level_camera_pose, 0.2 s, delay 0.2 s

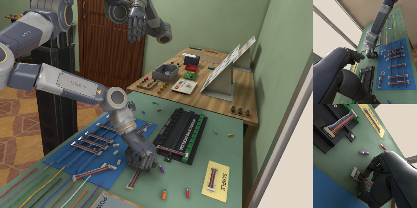R 9 492 524, -6 98 -20, 96 0 -28, 3, tips 18 33 107, 19 58 108, 6 44 67, -10 42 59, -22 41 54. L -81 172 934, 1 97 -26, -6 26 96, 96, tips 15 12 123, 21 -106 124, 4 -106 125, -13 -107 122, -28 -104 102. Base. Camera 490, 5 44 90, 99 -12 0
R502623381494598480596500472003t500500500i500500500m500500500r500500500l500500500 L480543483501597474494526596096t500500500i500500500m500500500r500500500l500500500 B500500500

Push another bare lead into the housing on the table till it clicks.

R503623382495598480597500474000t500502499i501496498m500500499
